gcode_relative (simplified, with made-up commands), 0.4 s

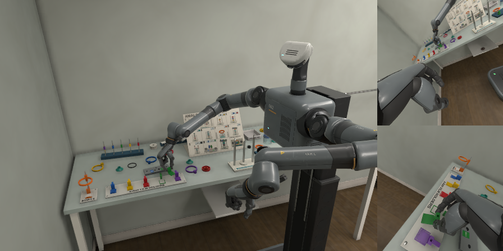R 582 -334 933, -17 28 -94, 99 2 -17, 5, tips 17 32 123, 25 61 124, 6 45 63, -14 43 56. L 466 300 1107, -1 0 -100, -34 94 1, 16, tips 17 -23 124, 25 -68 124, 6 -43 75, -13 -40 67. Base. Camera 828 967 1754, -25 -88 -40, -95 30 -4

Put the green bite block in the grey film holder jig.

T1 G91 G1 X32.6 Y-5.2 Z-1.9 A-0.6 B0.4 C-17.3 S0.0
T2 G91 G1 X0.0 Y0.0 Z0.0 A0.0 B0.0 C0.0 S16.1
